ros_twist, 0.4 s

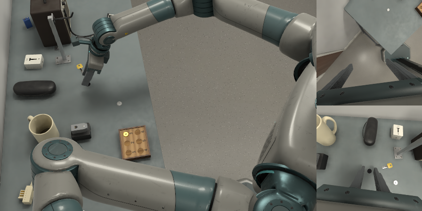R 806 -81 865, 35 22 -91, 52 -85 0, 34. L 229 531 1098, 0 0 -100, 0 -100 0, 128. Base. Camera 178 484 1909, 27 -47 -84, -88 -47 -1

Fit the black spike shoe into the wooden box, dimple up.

right_twist: {linear: {x: 0.003, y: -0.001, z: -0.016}, angular: {x: 0.00, y: 0.00, z: 0.00}}
right_gripper: {position: 0.034}
left_twist: {linear: {x: 0.000, y: 0.000, z: 0.000}, angular: {x: 0.00, y: 0.00, z: 0.00}}
left_gripper: {position: 0.128}
cmd_vel: {linear: {x: 0.000, y: 0.000}, angular: {z: 0.000}}
